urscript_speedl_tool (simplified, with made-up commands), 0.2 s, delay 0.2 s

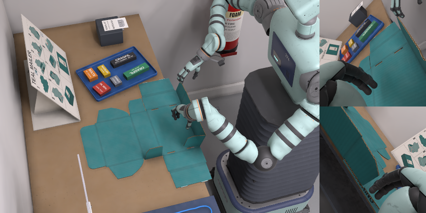R 153 1472 1394, -18 98 -6, -84 -19 -50, 55, tips 13 5 104, 17 73 105, 3 74 105. L 116 1399 1098, -3 100 -1, 62 1 -79, 48, tips 12 -9 104, 18 -70 105, 3 -69 105. Base. Camera 2307, 2 77 64, 100 -2 0

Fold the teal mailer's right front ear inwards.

right: speedl(in_tool([0.119, 0.013, 0.006, 0.00, 0.01, 0.09]), a=5)
right: rq_move(80)
right: set_thumb([0.000, 0.000, 0.000])
right: set_index([0.000, 0.000, 0.000])
right: set_middle([0.000, 0.000, 0.000])
left: speedl(in_tool([-0.037, -0.044, 0.080, 0.04, -0.01, 0.61]), a=5)
left: rq_move(102)
left: set_thumb([0.000, 0.000, 0.000])
left: set_index([0.000, 0.000, 0.000])
left: set_middle([0.000, 0.000, 0.000])
set_base([0.000, 0.000, 0.00])
